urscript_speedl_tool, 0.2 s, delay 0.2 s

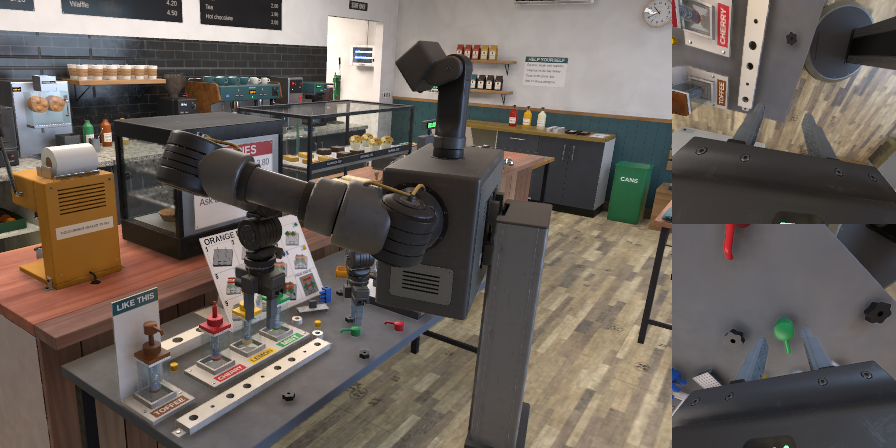R 92 800 1615, -1 100 -1, 19 0 -98, 47. L -152 582 1158, 0 100 0, 82 0 -57, 53. Base. Camera 856, 1 29 96, 100 -3 0

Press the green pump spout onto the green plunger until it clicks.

speedl(in_tool([-0.001, 0.000, 0.003, 0.00, 0.00, 0.00]), a=5) # right
rq_move(146) # right
speedl(in_tool([0.000, 0.000, 0.000, 0.00, 0.00, 0.00]), a=5) # left
rq_move(132) # left
set_base([0.000, 0.000, 0.00])
